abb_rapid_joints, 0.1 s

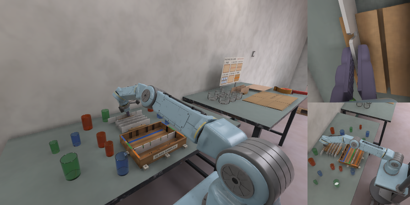R joints 5 79 25 31 -71 72 -89, 838 -57 43, 28 -34 -90, -96 -1 -29, 6. Torso joints 519. Base. Camera -4 315 476, 76 -54 -35, -58 -82 1
MoveAbsJ [5.1,78.5,25.1,31.5,-71.3,72.0,-89.1], vmax, fine, tool0;
g_MoveTo 6.1;
Set_torso [519.1];
Set_base [0.0,0.0,0.0];

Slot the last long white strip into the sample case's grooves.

MoveAbsJ [5.4,77.0,25.0,32.7,-71.2,71.5,-88.5], vmax, fine, tool0;
g_MoveTo 0.0;
